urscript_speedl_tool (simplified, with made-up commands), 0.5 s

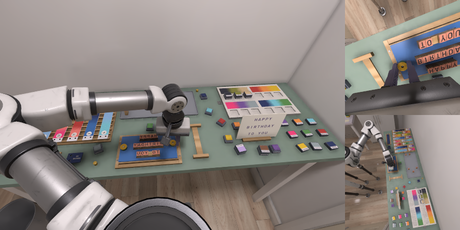R 1 528 337, 0 100 0, -100 0 3, 23. Base. Head -13 48. Camera 570, 0 74 67, 100 0 0

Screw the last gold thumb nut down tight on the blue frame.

speedl(in_tool([0.000, 0.000, 0.000, 0.00, 0.00, 2.16]), a=5)
rq_move(227)
set_base([0.000, 0.000, 0.000])
set_head([0.00, 0.00])
